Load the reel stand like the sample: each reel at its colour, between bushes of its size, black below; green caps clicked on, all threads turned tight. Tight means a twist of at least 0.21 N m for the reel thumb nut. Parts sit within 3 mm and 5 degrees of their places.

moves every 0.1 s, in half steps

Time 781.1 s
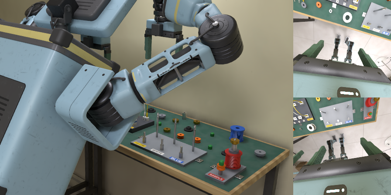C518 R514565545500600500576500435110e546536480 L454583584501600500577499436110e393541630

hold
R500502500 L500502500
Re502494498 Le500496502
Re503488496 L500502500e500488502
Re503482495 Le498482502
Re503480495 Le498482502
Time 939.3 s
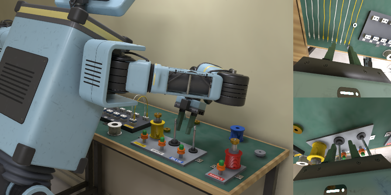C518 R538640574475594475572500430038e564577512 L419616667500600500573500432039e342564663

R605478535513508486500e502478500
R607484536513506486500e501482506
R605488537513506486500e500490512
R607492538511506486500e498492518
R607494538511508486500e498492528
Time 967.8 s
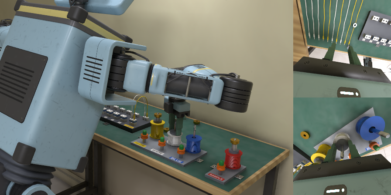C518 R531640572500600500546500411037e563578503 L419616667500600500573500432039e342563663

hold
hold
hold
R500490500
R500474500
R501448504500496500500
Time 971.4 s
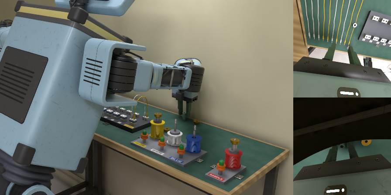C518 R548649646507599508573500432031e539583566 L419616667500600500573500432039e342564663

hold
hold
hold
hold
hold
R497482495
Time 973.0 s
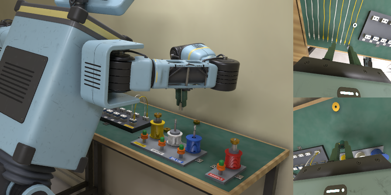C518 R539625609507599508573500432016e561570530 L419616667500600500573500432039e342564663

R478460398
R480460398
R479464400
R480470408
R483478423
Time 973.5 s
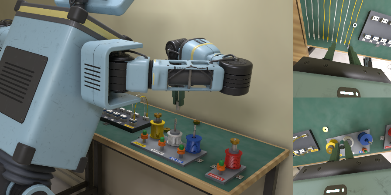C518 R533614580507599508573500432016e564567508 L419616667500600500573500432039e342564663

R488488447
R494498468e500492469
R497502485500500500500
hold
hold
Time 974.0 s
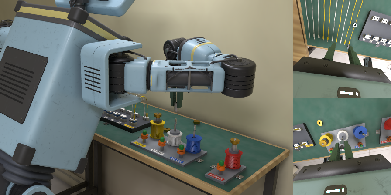C518 R531613572507599508573500432016e564565500 L419616667500600500573500432039e342564663

hold
R500514500
R500526500
R500532500
R500530500
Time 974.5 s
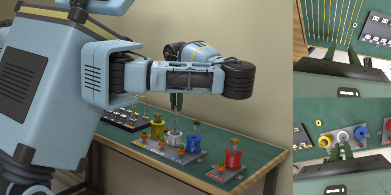C518 R531617572507599508573500432016e564567500 L419616667500600500573500432039e342564663

R500526500
R500520500
R500522500
R500524500
R500524500
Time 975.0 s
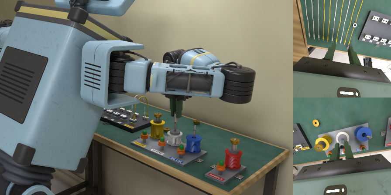C518 R531624572507599508573500432016e564571500 L419616667500600500573500432039e342564663

R500522500
hold
hold
R500500500
hold
R500502500
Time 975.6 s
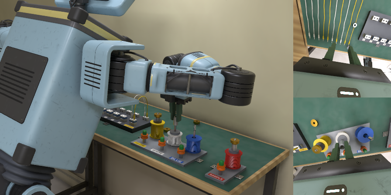C518 R531627572507599508573500432016e564572500 L419616667500600500573500432039e342564663

R500510500
R500520500
R498524500
R500524500
R500520500
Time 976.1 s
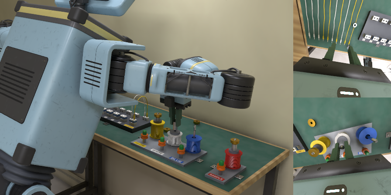C518 R531632572507599508573500432016e564574500 L419616667500600500573500432039e342564663

R500516500
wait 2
R500502500
hold
R500502500500500500513
hold
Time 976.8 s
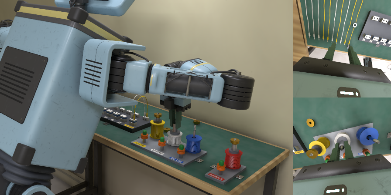C518 R531634572507599508573500432021e564575500 L419616667500600500573500432039e342564663

hold
hold
R500496500
R500482500
R503468505e501478504
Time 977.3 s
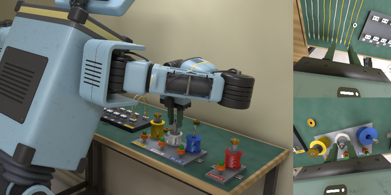C518 R531631572507599508573500432029e564575500 L419616667500600500573500432039e342564663

R513460527
R526460556498500502500
R537476579
R544496588498500502515
R545510593498500502500
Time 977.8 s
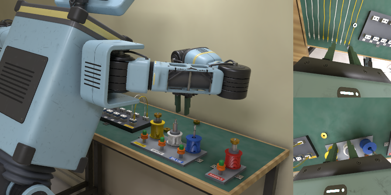C518 R540626590506600506573500432038e564571512 L419616667500600500573500432039e342564663

R543518592498500502500
R543522592500500502500
R543526590500500502500e483506574
R543528590
R543532590500500500500
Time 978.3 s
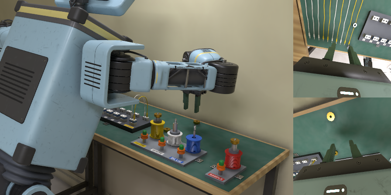C518 R551632614504600505573500432044e560574533 L419616667500600500573500432039e342564663

R542538586498500500500
R539544581498500502500
R532548565
R525550548
R515542527
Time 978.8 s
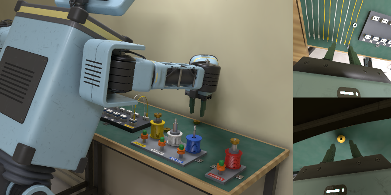C518 R560643631502600503573500432044e550579552 L419616667500600500573500432039e342564663

R506530511
R502514502
R502506500500500500500
hold
hold
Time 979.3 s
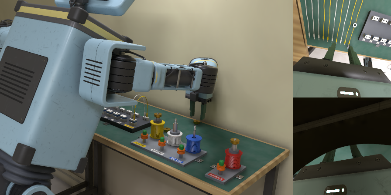C518 R561646632502600503573500432044e549581555 L419616667500600500573500432039e342564663

R498516500
R498530500
R498536500
R500526500
R500516500
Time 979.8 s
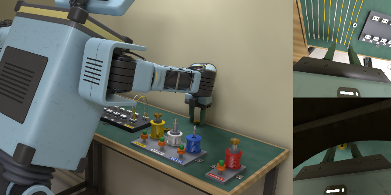C518 R560652632502600503573500432044e548584555 L419616667500600500573500432039e342564663

hold
hold
R500500500500500500460
R500500500500500500460
R500500500500500500460
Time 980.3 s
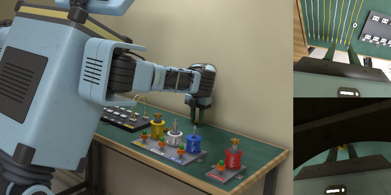C518 R560653632502600503573500432029e547584555 L419616667500600500573500432039e342564663

hold
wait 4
R499484496
R496468489
R486450469
R474440446
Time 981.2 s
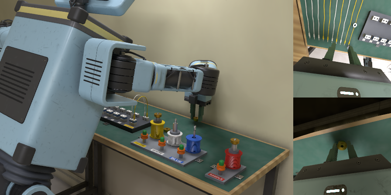C518 R559647629503600503573500432029e551581551 L419616667500600500573500432039e342564663

R467436430
R464442424
R461448419
R462452417
R462452415
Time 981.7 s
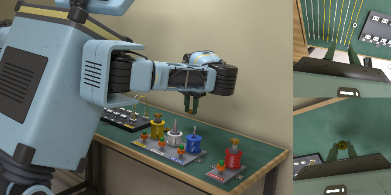C518 R549632609503600504573500432029e561575531 L419616667500600500573500432039e342564663

R460452415
R460456415e513474435
R460456415e511474433
R460458415e506478438
R460462416e504482440
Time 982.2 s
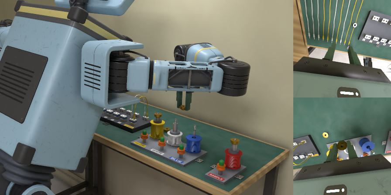C518 R538620586502600503573500432029e564569513 L419616667500600500573500432039e342564663

R465466428
R469478439
R480488457
R489496473
R494502489498500500500
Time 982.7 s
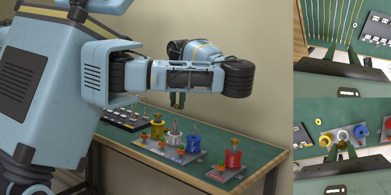C518 R531615573502600503573501432029e564566502 L419616667500600500573500432039e342563663

hold
hold
hold
R500516500
R500532500
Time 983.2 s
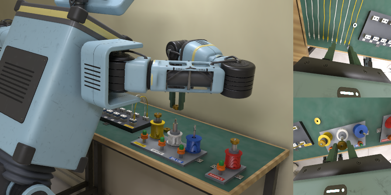C518 R531615572503600503573500432029e564567502 L419616667500600500573500432039e342563663

R500538500
R498536500
R498528500
R500518500
R502512500
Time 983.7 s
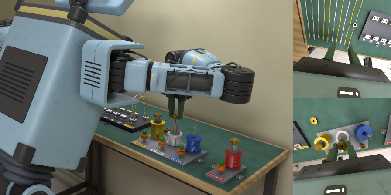C518 R531624572503600503573500432029e564571502 L419616667500600500573500432039e342563663

R500510500
R500506500
hold
R500500500
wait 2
R500504500
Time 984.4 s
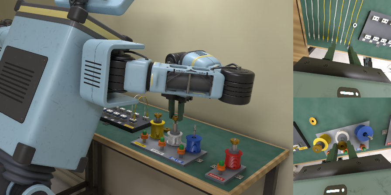C518 R531626572503600503573500432029e564572502 L419616667500600500573500432039e342563663

R500508500
R500510500
R500508500
hold
R500502500500500500510
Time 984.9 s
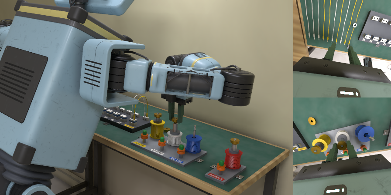C518 R531628572502600503573500432029e564573502 L419616667500600500573500432039e342563663

R500500500500500500508
hold
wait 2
R500502500498500502500
R500502500497500504500
R500502500497500504500
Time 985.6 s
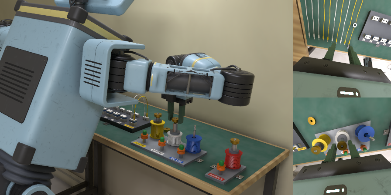C518 R531628572501600502573500432037e564573502 L419616667500600500573500432039e342563663

R502500500498492502500
R500500500498456502500e501492504
R500500500500418500500
R500500500500398500500
R500500500500402500500
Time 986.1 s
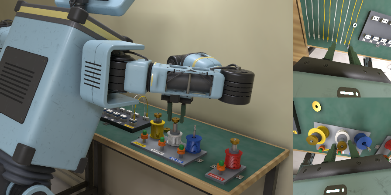C518 R531628572500600500597500476037e564572502 L419616667500600500573500432039e342564663

R500500502500436500500
hold
R500500500
hold
R500500500500500500463
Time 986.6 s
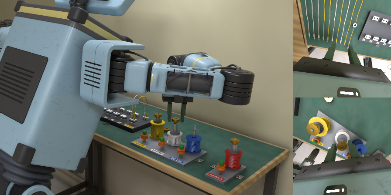C518 R531628572499600500600501504037e564572503 L419616667500600500573500432039e342564663

R500500500
hold
hold
R500500500500524500500e500494500
R500500500500564500500
